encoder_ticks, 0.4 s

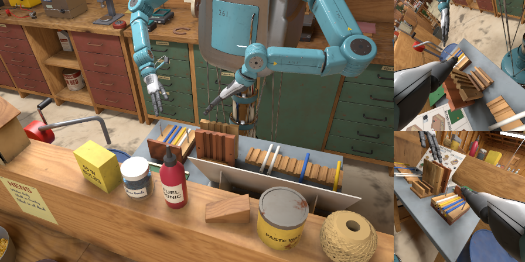R joints 28 59 -68 104 79 -17 -4, 363 -179 104, -8 39 -92, 82 55 16, 28, tips 55 104 74, 27 143 97, 4 150 106. L joints 48 49 -65 118 61 -71 -13, 371 171 199, 2 26 -96, -31 92 24, 30, tips 56 -104 74, 26 -143 97, 4 -154 102. Torso joints 505. Base. Camera 1099 591 835, -59 -49 -64, -59 80 -6
2368,2724,1275,3226,2944,1859,1999,28,55,104,74,27,143,97,4,150,106,2598,2611,1312,3393,2747,1245,1905,30,56,-104,74,26,-143,97,4,-154,102,505,0,0,2048

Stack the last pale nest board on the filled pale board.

2324,2667,1293,3234,3003,1909,2083,28,55,104,74,27,143,97,4,153,102,2603,2712,1324,3473,2733,1206,1910,30,56,-103,75,26,-143,97,4,-153,102,505,0,0,2048
